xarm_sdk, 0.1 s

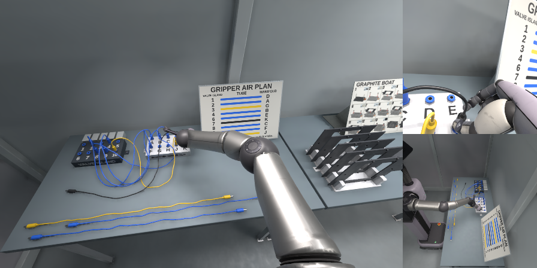R 682 14 83, 31 36 -88, 76 -65 1, 9, tips 14 24 104, 13 55 106, 6 38 53, -8 35 48. Base. Camera 132 -10 679, 69 -7 -72, -11 -99 0
arm.set_servo_cartesian([682.0, 14.1, 83.3, 179.5, -28.1, 49.9])
arm.set_gripper_position(100)
arm.move_thumb(13.9, 24.0, 104.3)
arm.move_index(13.4, 54.6, 105.9)
arm.move_middle(5.8, 37.7, 53.4)
arm.move_ring(-8.2, 35.5, 47.7)
base.move(0.0, 0.0, 0.0)

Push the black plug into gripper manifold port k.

arm.set_servo_cartesian([682.1, 15.3, 90.5, 180.1, -19.9, 49.6])
arm.set_gripper_position(89)
arm.move_thumb(14.0, 25.2, 104.3)
arm.move_index(13.3, 54.7, 105.9)
arm.move_middle(5.8, 36.9, 55.1)
arm.move_ring(-8.2, 34.7, 49.4)
base.move(0.1, 0.3, 0.0)
